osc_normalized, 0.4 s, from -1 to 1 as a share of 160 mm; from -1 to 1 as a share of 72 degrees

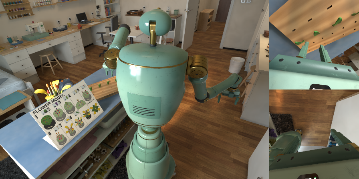R 350 -558 43, 0 -1 -100, -1 -100 1, 110. L 402 468 146, 17 19 -97, -14 98 17, 38. Base. Camera -783 -187 876, 78 27 -57, 29 -95 -5

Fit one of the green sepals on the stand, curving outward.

[0.000, 0.000, 0.000, 0.000, 0.000, 0.000, -1.00, 0.273, -0.169, -0.121, -0.059, -0.104, 0.430, 0.31, 0.000, 0.000, 0.000]
